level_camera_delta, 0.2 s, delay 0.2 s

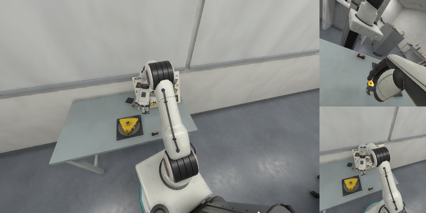R -104 720 550, 1 100 -3, -19 -3 -98, 15, tips 21 46 177, 34 83 178, 9 82 178, -14 59 80, -31 59 72. Camera 804, 0 77 64, 100 0 0

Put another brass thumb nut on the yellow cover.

R404486467499494501485t501511497i499493498m500496498r499502499l500500500
